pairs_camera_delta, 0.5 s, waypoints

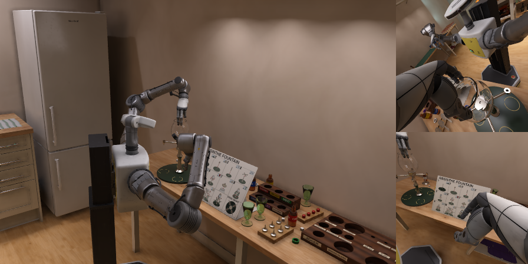R -36 167 1663, -31 75 59, 77 -17 62, 22, tips 14 24 134, 16 78 135, 7 47 79, -11 43 71. L -116 -71 2231, -2 96 30, 1 -30 96, 80, tips 11 -3 134, 25 -99 135, 6 -99 135, -11 -47 60. Base. Camera 1782, 3 -95 -30

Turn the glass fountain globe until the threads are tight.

R: position x=+0 y=+0 z=+0 rotation rx=-0.2 ry=-0.3 rz=+0.4 grip=-1 thumb thumb_x=+0 thumb_y=+0 thumb_z=+0 index index_x=+0 index_y=-1 index_z=+0 middle middle_x=+0 middle_y=+0 middle_z=+0 ring ring_x=+0 ring_y=+0 ring_z=+0 | L: position x=-3 y=+0 z=+0 rotation rx=+0.6 ry=-12.8 rz=-3.5 grip=+7 thumb thumb_x=-1 thumb_y=+4 thumb_z=+0 index index_x=+0 index_y=-4 index_z=+0 middle middle_x=+0 middle_y=-4 middle_z=+0 ring ring_x=+0 ring_y=+0 ring_z=+0 | base forward=+0 left=+0 turn_left=+0.0
